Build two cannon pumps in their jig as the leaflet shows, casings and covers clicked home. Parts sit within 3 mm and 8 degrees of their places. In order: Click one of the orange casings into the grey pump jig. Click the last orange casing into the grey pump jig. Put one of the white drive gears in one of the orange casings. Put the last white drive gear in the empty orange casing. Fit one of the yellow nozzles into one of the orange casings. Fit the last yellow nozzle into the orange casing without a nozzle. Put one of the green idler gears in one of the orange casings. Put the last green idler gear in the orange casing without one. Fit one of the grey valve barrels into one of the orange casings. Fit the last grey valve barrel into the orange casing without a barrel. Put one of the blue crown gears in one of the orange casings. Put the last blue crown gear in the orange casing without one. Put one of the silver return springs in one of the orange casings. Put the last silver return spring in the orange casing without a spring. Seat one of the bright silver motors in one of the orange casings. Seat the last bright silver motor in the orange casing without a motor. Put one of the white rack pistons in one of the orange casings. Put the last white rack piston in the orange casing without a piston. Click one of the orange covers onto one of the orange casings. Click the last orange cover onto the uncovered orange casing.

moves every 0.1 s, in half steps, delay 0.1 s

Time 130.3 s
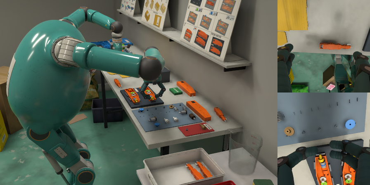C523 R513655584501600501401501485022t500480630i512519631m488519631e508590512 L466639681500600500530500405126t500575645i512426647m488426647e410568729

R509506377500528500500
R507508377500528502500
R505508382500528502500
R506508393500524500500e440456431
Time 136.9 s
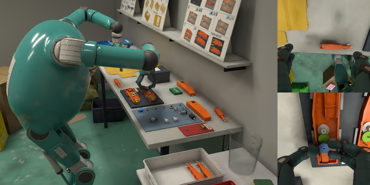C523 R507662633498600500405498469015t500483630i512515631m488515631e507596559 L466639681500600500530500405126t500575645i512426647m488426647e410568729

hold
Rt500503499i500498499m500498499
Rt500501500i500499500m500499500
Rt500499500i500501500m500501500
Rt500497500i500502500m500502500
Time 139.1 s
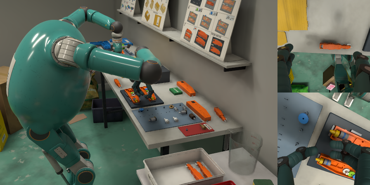C523 R500656589500600501435500576022t500480629i512519631m488519631e508595517 L466639681500600500530500405126t500575645i512426647m488426647e410568729

R490514424500558500500
R493512450500540500500
R497508476498520500500
R500502492498506500500
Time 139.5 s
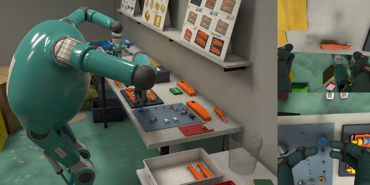C523 R498658574500600500469500595022t500480629i512519631m488519631e502595500 L466639681500600500530500405126t500575645i512426647m488426647e410568729

hold
R500500500
R500504500
R500516502500500502500
R500526502502500502500
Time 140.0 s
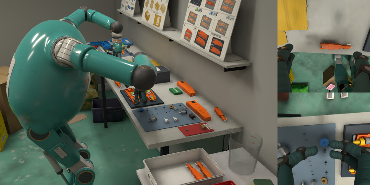C523 R498659574500600500470500595022t500480629i512519631m488519631e502595499 L466639681500600500530500405126t500575645i512426647m488426647e410568729

R500528502502500502500
R500524500
R500514500
hold
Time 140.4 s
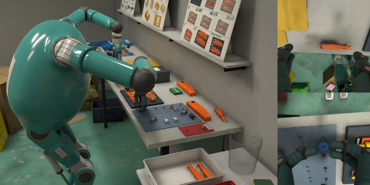C523 R498664574499600501470499596022t500480629i512519631m488519631e501598499 L466639681500600500530500405126t500575645i512426647m488426647e410568729

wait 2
Rt500506500i500495500m500495500
hold
Ri500495500m500495500
Rt500499500i500499500m500499500
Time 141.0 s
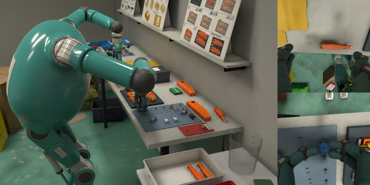C523 R498665574499600501470499596015t500484630i512516631m488516631e501598499 L466639681500600500530500405126t500575645i512426647m488426647e410568729

R500502500t500501498i500498498m500498498
Rt500502498i500497498m500497498
Rm500498499
Rt500504498
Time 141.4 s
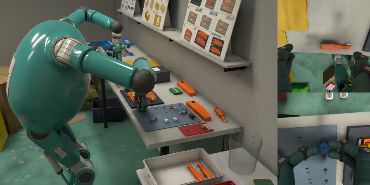C523 R498665574499600501470499596015t500483629i512515631m488515630e501598499 L466639681500600500530500405126t500575645i512426647m488426647e410568729

R500496500
R500490500
R500480502500498500500m500497499
R498466506500494500500
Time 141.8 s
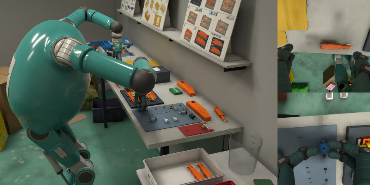C523 R498664574499600501470499596015t500483629i512515631m488515631e501598499 L466639681500600500530500405126t500575645i512426647m488426647e410568729

R493460524500480500500
R487462551500456500500
R482468571500440500500e532490574
R481474579500432500500
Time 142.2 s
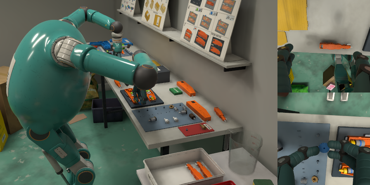C523 R497656580499600501454499589015t500483629i512515631m488515631e504595505 L466639681500600500530500405126t500575645i512426647m488426647e410568729

R481482581500428500500
R479490581500428500500
R479494581500428498500
R479500581500428498500
